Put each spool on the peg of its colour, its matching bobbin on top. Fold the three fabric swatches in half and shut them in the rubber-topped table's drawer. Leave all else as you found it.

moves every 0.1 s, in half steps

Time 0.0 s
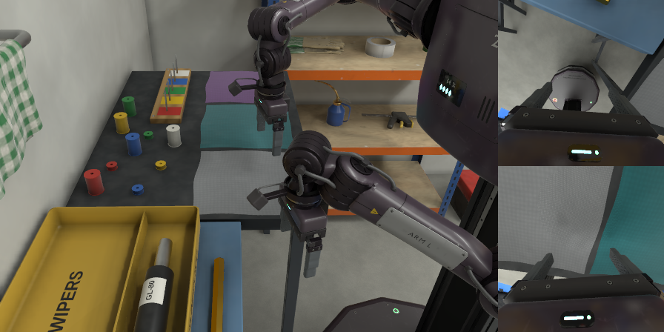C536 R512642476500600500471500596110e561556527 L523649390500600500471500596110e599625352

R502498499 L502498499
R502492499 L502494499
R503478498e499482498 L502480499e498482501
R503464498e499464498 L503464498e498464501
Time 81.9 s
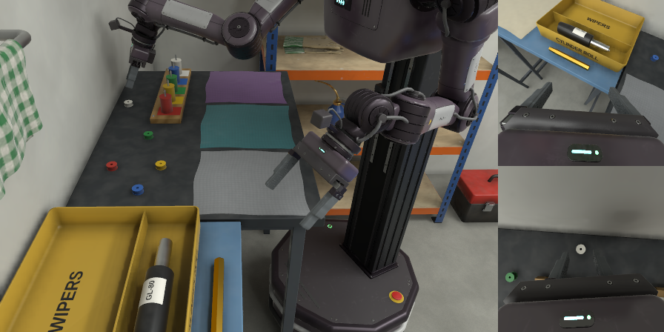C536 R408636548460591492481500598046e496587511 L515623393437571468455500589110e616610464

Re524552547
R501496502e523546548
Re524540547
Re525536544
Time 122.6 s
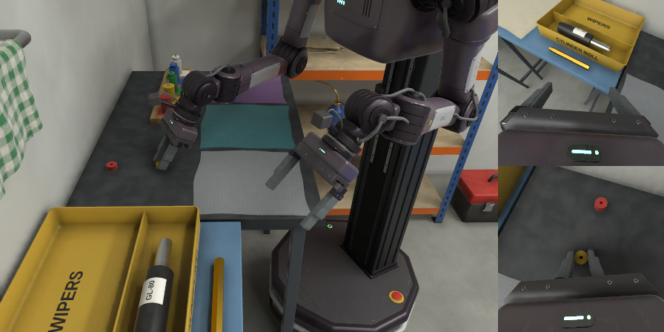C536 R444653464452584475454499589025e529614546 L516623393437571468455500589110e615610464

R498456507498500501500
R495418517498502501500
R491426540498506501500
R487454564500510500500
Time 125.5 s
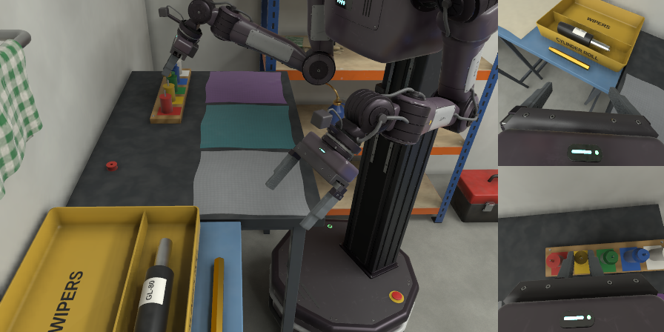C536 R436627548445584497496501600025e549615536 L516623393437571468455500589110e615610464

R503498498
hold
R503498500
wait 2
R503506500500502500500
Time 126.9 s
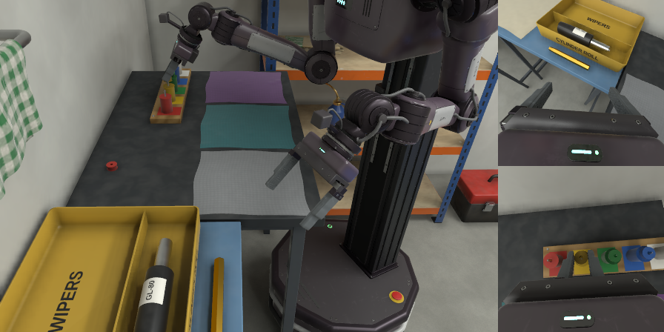C536 R436632547446584498497500600025e551615538 L516623393437571468455500589110e615610464

R503512500
R503512500
R501512502
R500508500
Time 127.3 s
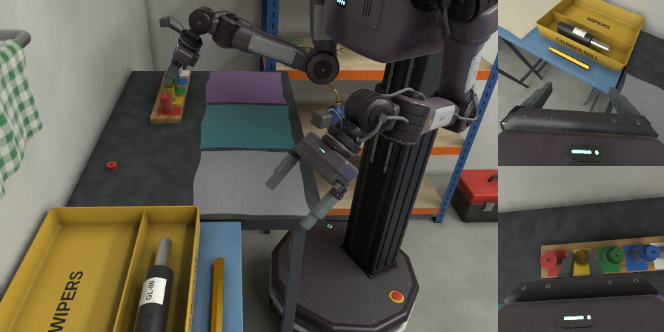C536 R437635547446584498497500600025e552615537 L516623393437571468455500589110e615610464

R502504499
R503502500
hold
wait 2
R500498500500500500519
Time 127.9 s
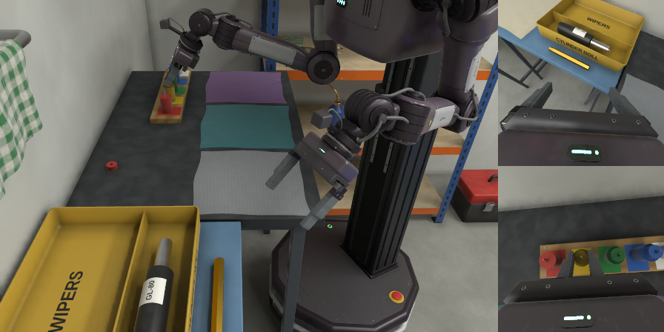C536 R437636547446584498497500600025e553615537 L516623393437571468455500589110e615610464

hold
hold
hold
hold
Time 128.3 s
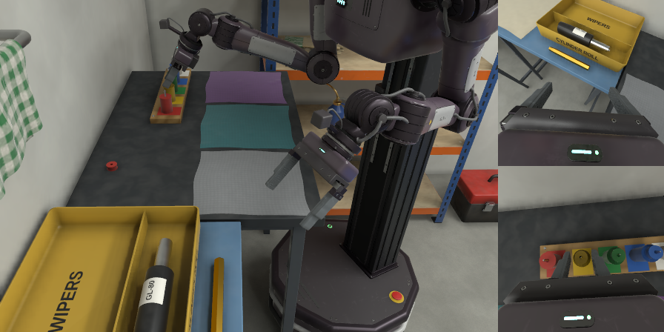C536 R436635547446584498497500600044e552615537 L516623393437571468455500589110e615610464

hold
hold
hold
R500466500
R495436497500498503500
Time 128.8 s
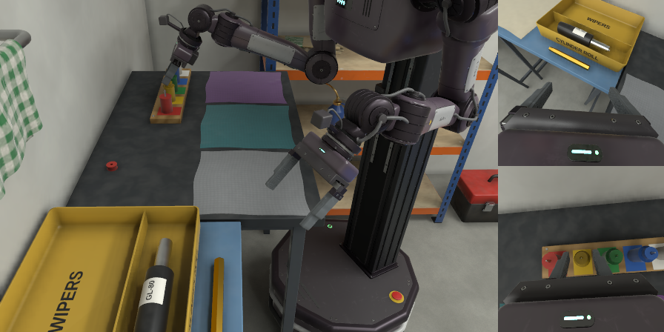C536 R436631547446584498496500600044e551615538 L516623393437571468455500589110e615610464

R481448476500496503500
R468476456500494500500
R464488447500492500500
R464492442500490500500
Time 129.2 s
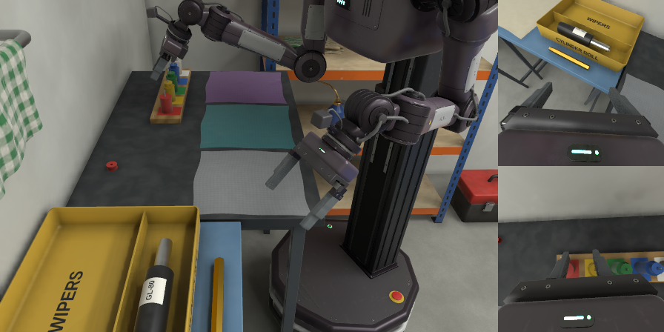C536 R429625538445584495491500600044e543616542 L515623393437571468455500589110e615610464

R472500425500488500500
R480510409498486501500
R483516401498486501500
R484514398500486500500
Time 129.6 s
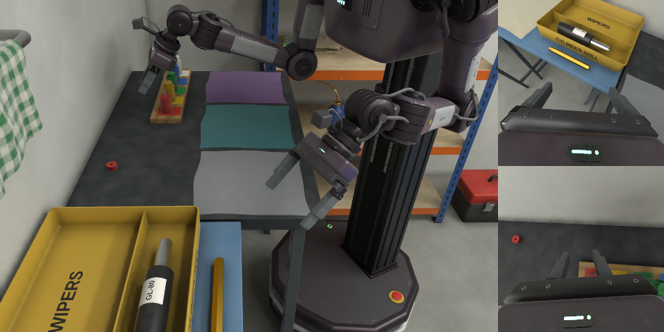C536 R424628517446584490481500598044e536615544 L516623393437571468455500589110e615610464

R485516400500484500500
R483516401498484501500
R482516400498484501500
R483514401500486500500
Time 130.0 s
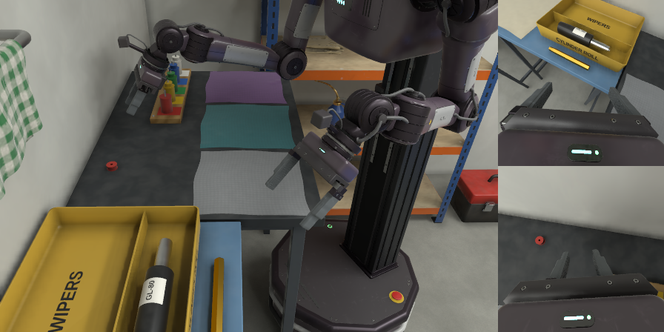C536 R420632495448584484470499595044e528614542 L516623393437571468455500589110e616610464

R485516400500486500500
R485516403498486501500
R489520412497486500500
R494522421497488500500
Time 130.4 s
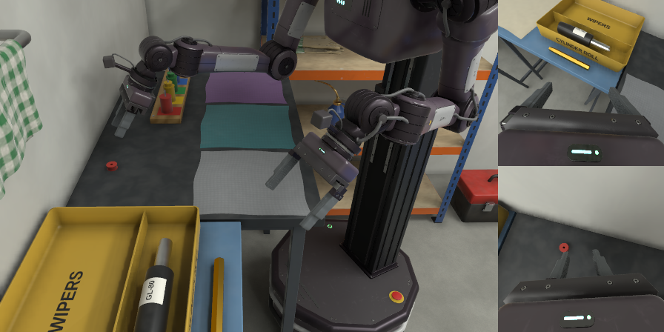C536 R416637475450584478461500592044e520611535 L515623393437571468455500589110e616610464

R495524425500490500500
R494528431500492500500
R490548455
R488564481498498501500
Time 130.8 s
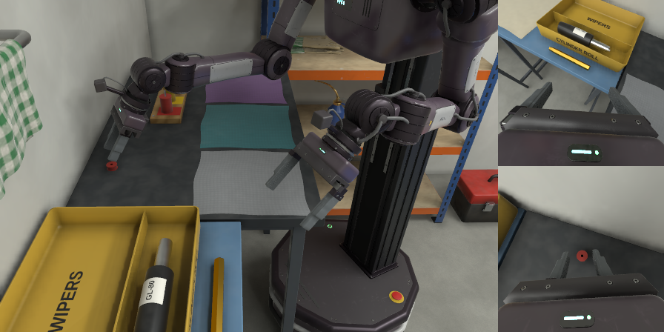C536 R414646462451584476456500590044e515607528 L516623393437571468455500589110e616610464

R493552498
R500530503
R502514503
R501506502
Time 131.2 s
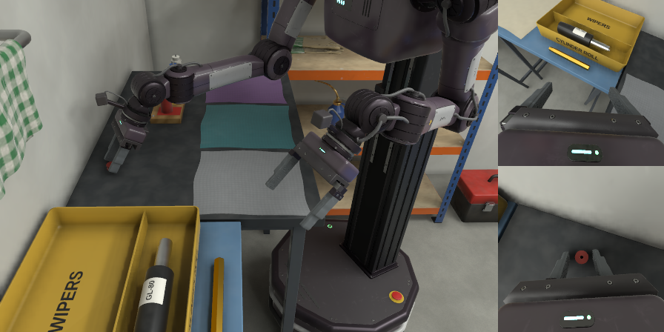C536 R413652462451584476456500590044e515607527 L516623393437571468455500589110e616610464

R501502502
hold
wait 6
R501498502500500500497
hold
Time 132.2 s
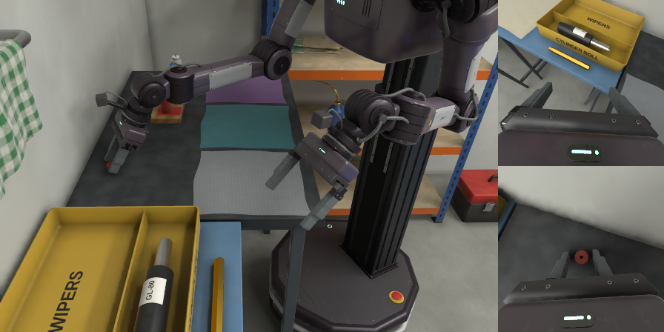C536 R413653462451584476456500590044e515607527 L516623393437571468455500589110e616610464

hold
R501498502500500500497
hold
R501498502500500500497
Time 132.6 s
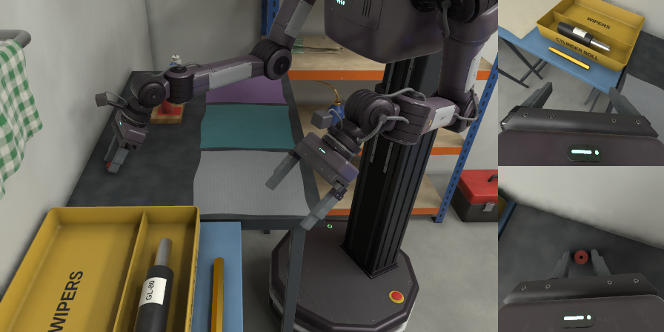C536 R413653462451584476456500590036e515607527 L516623393437571468455500589110e616610464

hold
R501498502500500500497
hold
R503498500500500500497
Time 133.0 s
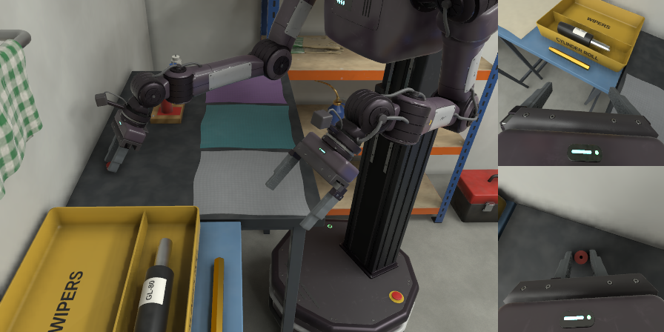C536 R413653462451584476456500590030e515607527 L516623393437571468455500589110e616610464

hold
R501498502500500500497
hold
R501498502500500500497
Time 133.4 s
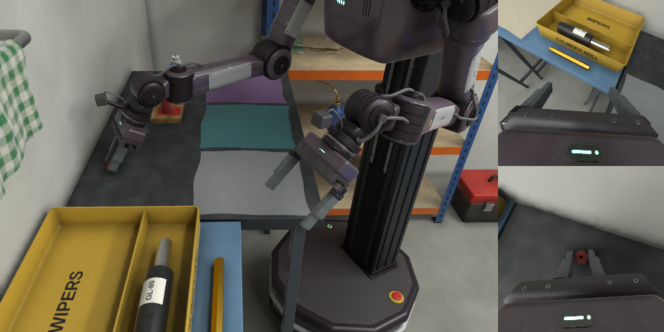C536 R413653462451584476456500590025e515607527 L516623393437571468455500589110e616610464

hold
R503498500500500500497
hold
R501498502
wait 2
R507456505
R512418516500500503500
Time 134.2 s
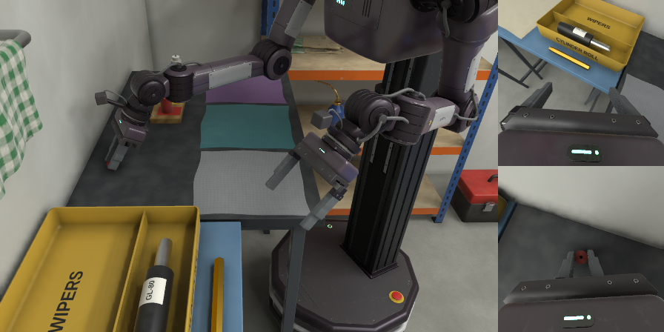C536 R414649463451584476456500590025e515607528 L515623393437571468455500589110e616610464

R518426539500504503500
R521456562500508500500
R521468572500510500500
R520470574500510500500
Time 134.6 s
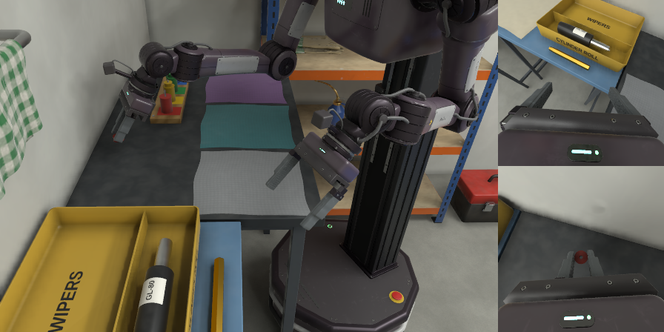C536 R418637474449583478460500592025e520611535 L516623393437571468455500589110e616610464

R521470572500510500500
R521470572500510500500
R523470571502510499500
R523470571502512499500
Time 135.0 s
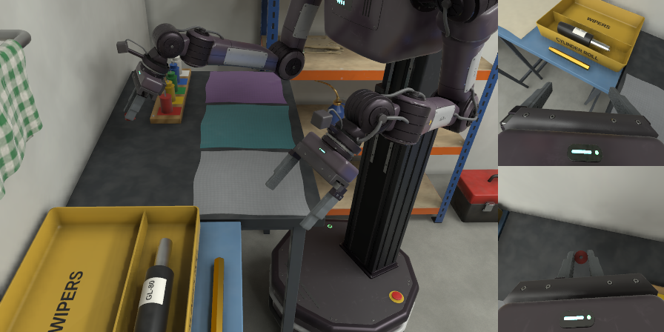C536 R422631490448583482467500595025e526613541 L516623393437571468455500589110e615610464

R523478568500512500500
R528486565500510500500
R529490563500510500500
R529490563500512500500
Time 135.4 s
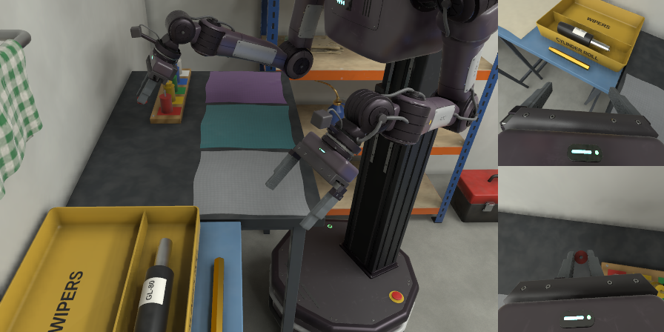C536 R428627505446583486475500597025e534615547 L516623393437571468455500589110e615610464

R528490562500512500500
R528490562500510500500
R529496556500508500500
R527502550502506499500
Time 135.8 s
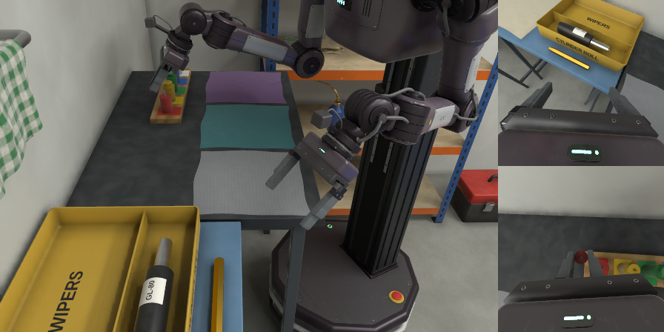C536 R434625518446583490483500599025e543615550 L516623393437571468455500589110e615610464

R524506547502504499500
R521506547500504500500
R511506540
R502504529
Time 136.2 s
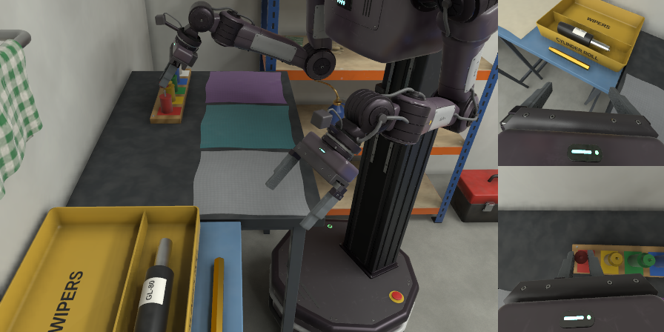C536 R438627528446584492486500599025e550615546 L516623393437571468455500589110e615610464

R498502514
hold
hold
R501498502
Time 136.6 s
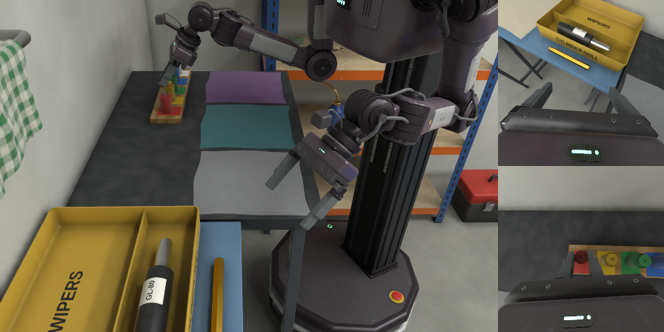C536 R437627530446584492486500599025e550615544 L515623393437571468455500589110e615610464

R501500502
R501506502
R503510500502500499500
R503510500
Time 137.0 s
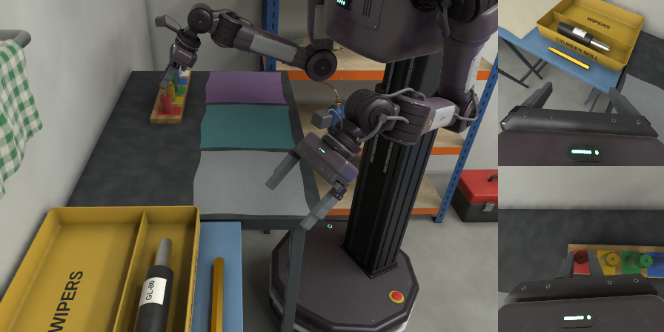C536 R437629530446584493486500599025e551615544 L516623393437571468455500589110e615610464

R501508502
R501506502
R503506500
R503506500
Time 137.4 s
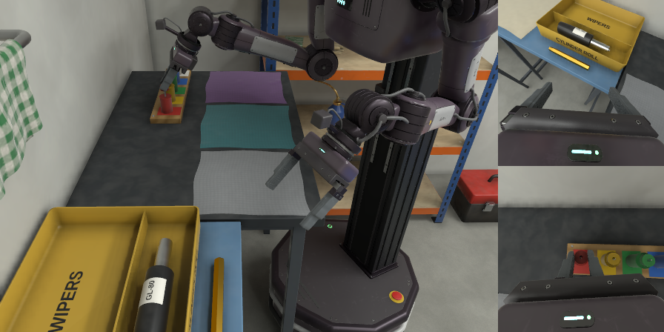C536 R437631530446584493486500599025e551615545 L516623393437571468455500589110e615610464

R503508500
R501510502
R501512502
R501512502
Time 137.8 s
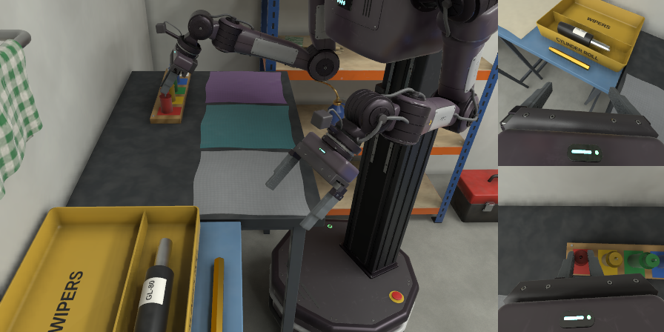C536 R437633530446584492486500599025e552615544 L516623393437571468455500589110e615610464

R501512502
R501510502
R501506502
hold
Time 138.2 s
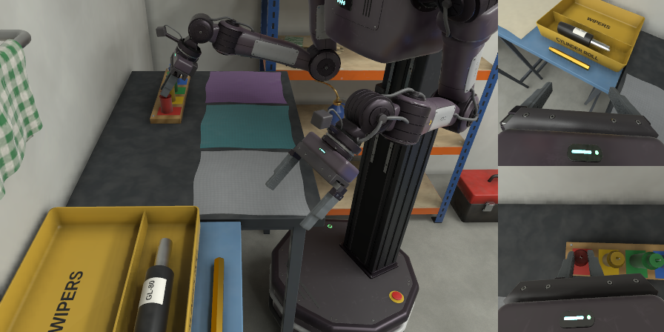C536 R437635530446584492486500599025e553615544 L516623393437571468455500589110e615610464

hold
hold
R503500500500500500519
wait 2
R501498502
hold
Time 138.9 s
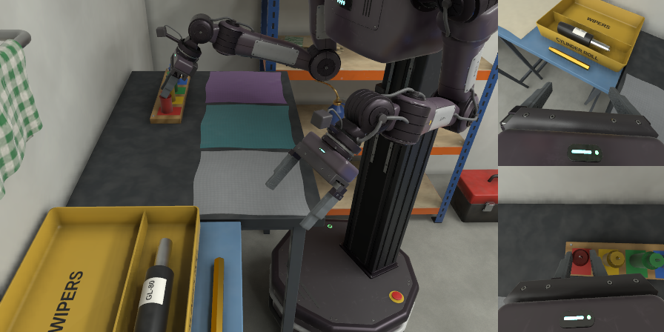C536 R437635530446584492486500599040e553615544 L516623393437571468455500589110e615610464

hold
hold
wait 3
R513472500
R528448501498500501500
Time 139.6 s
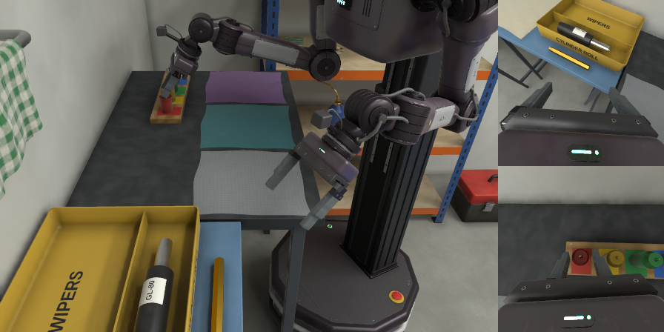C536 R438633530446584492486500599044e553615544 L515623393437571468455500589110e615610464

R554452504498502507500
R569470504499502511500
R550486502
hold
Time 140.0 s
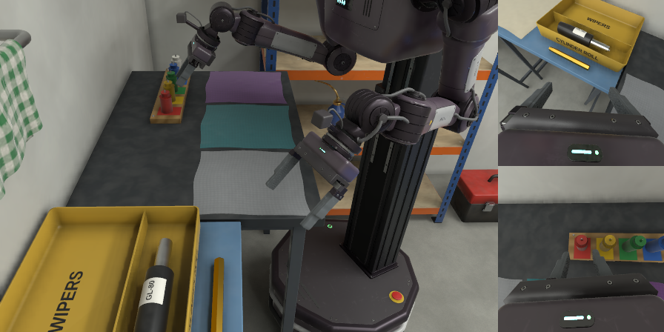C536 R450626531442581492487500599044e565613549 L516623393437571468455500589110e615610464

R499500498
hold
hold
hold
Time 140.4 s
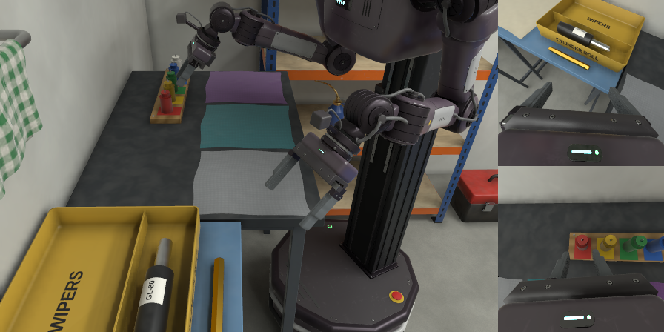C536 R449626530442581492486500599044e565613549 L515623393437571468455500589110e615611464

R504498502
R504500502
hold
hold
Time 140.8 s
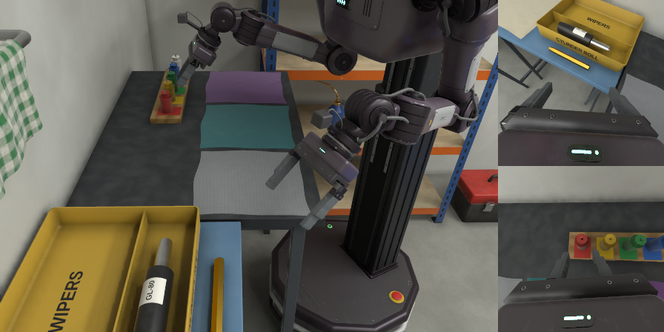C536 R449626531442581492486500599044e565613549 L516623393437571468455500589110e615610464

R503498500
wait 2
L502502499498502497500
L503506498494506492500e495502497
L505512496493510488500
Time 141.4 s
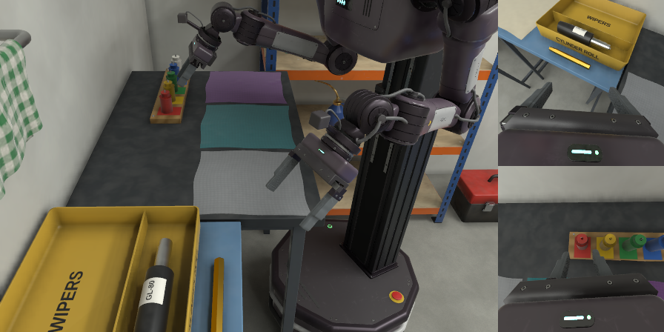C536 R450626530442581492486500599044e565613549 L516624393438572468457503590110e615611463

L505516496489514483500e488504494
L506520495485520478500e490504490
L509526495485524474500e487504487
L511528494484528470500e486506483
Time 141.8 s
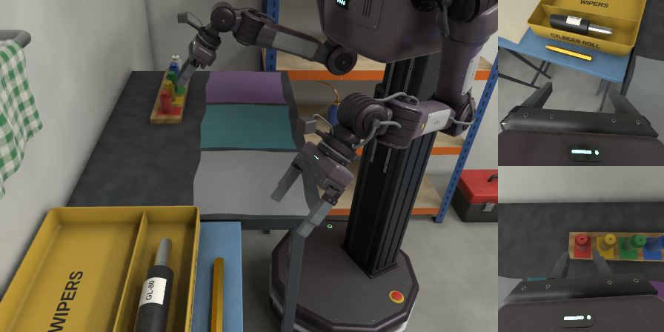C536 R450626530442581492486500599044e565613549 L517629392446578469472518594110e613612462

L510530497486532466500e484508480
L512530499487538464500e483508478
L514530502489542463500e481506476
L515530506490546462500e481508476
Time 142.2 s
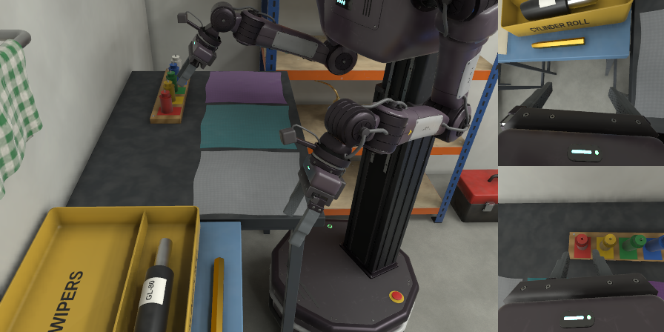C536 R450626530442581492486500599044e565612549 L519636391461588474506531595110e609613458

L515528509493550462500e481508476
L516526510496550465500e480506478
L516522513500550467500e481506479
L517520515502550468500e480504478
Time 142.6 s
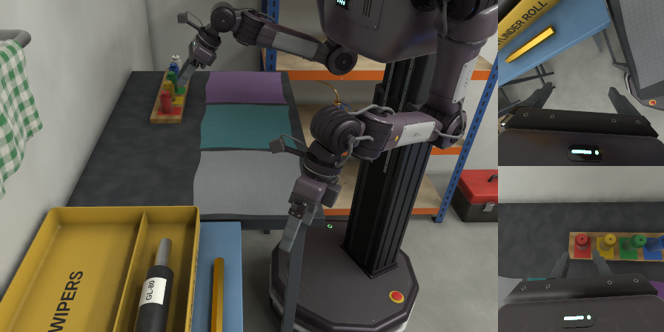C536 R450626530442581492486500599044e565613549 L522642393477596483548526584110e605615453

L515516516506550472500e481504479
L514512517507546477500e484504482
L514508517507540479500e485502484
L512506516508536484500e488502484
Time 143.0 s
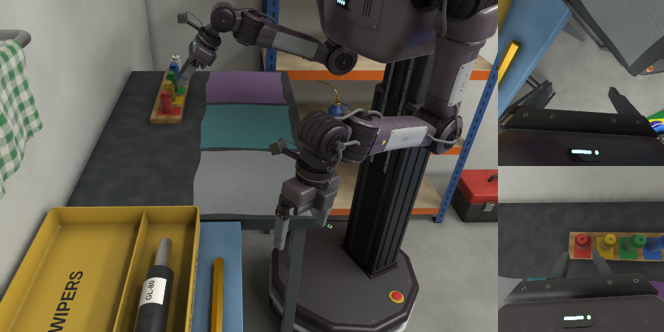C536 R450626530442581492486500599044e566613549 L525645397492599493578510562110e601615449

L510504513509530488500e487502487
L507502512507524489500e489500489
L503500508505516493500e491500492
L504500505503508498500
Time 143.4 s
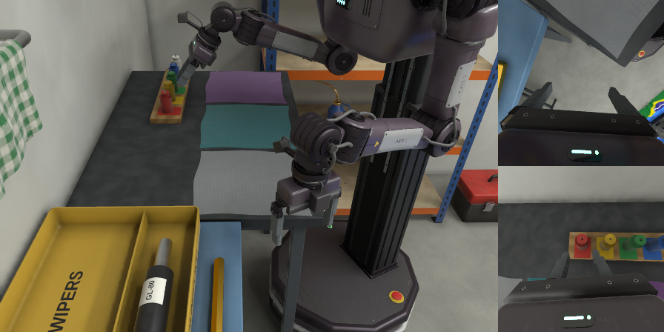C536 R450626530442581492486500599044e566613549 L526646399499600499588501547110e599615447

L504500502502504499500
hold
hold
hold
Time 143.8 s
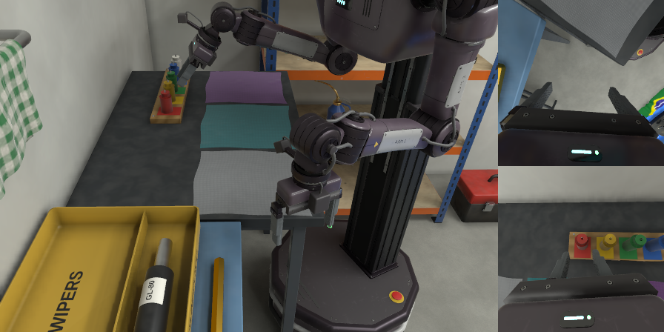C536 R450626530442581492486500599044e566613549 L526646399500600500589500545110e599616447

B495502497
B487505492
B478509486
B470513480
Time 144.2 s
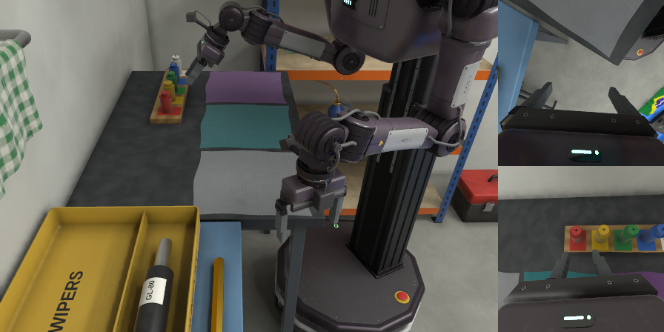C536 R457626535442581494489500599044e572612550 L530646402500600500591500543110e604615448

B462516475
B455519471
B449521468
B445523465
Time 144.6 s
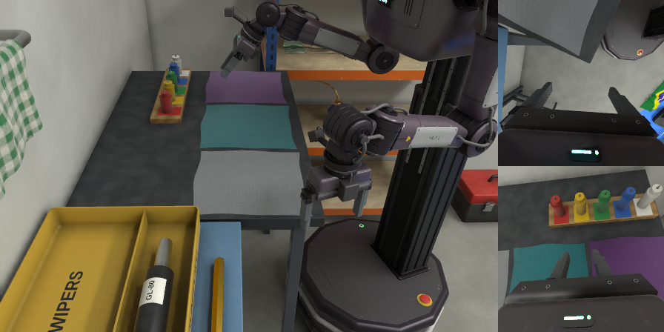C536 R484626548441581499499500600044e597612552 L544646409500600500594500534110e620615448

B441525462
B439526460
B438527460
B439527461
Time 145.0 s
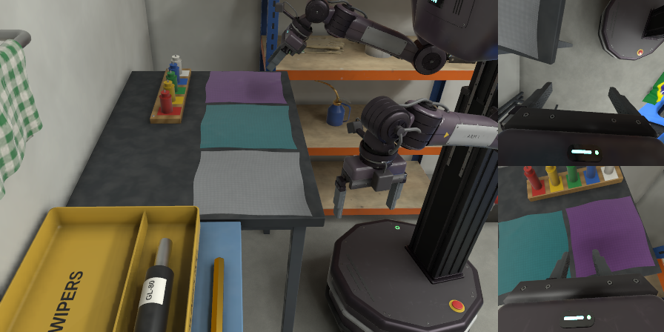C536 R520626562442581506511500599044e632613552 L562646416500600500597500522110e642616445

B441526462
B444524463
B448522466
B453520470
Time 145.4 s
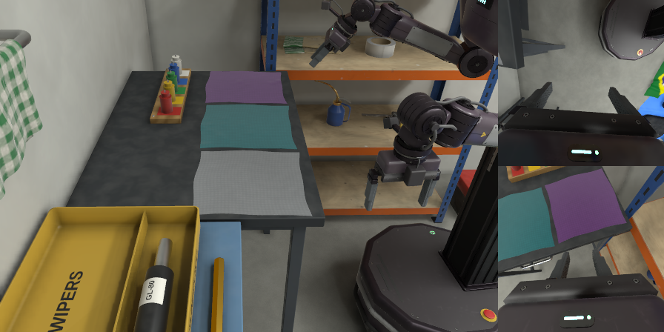C536 R553626570443581513522500598044e665613548 L579646420500600500599500511110e662616440

B459517474
B466514478
B475511483
B483507489
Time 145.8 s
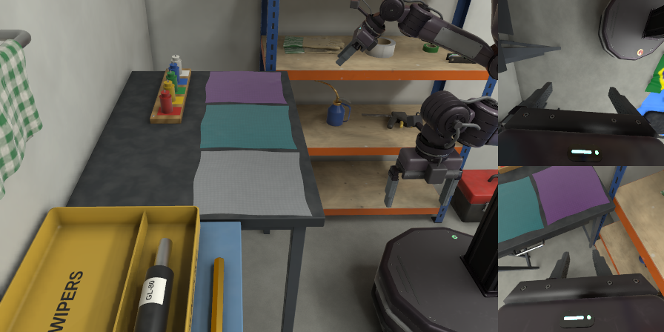C536 R573626572443581516528500596044e684613543 L589646422500600500600500505110e674616436

B492503495
hold
hold
hold
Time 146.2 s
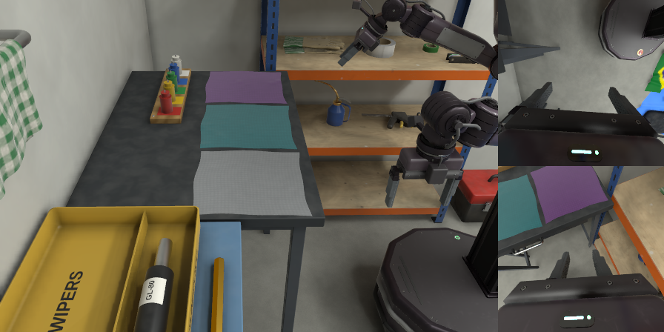C536 R573626573444581517528500596044e687613542 L589646422500600500600500505110e676616436

hold
hold
hold
hold
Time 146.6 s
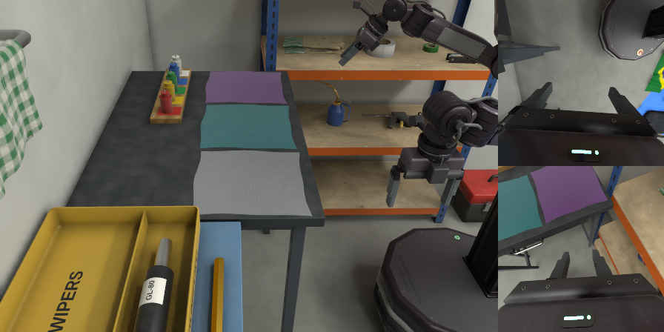C536 R574626573444581517528500596044e687613542 L590646422500600500600500505110e676616436

hold
R493510488510490503497
R487520474519482505500
R488524471522478505500
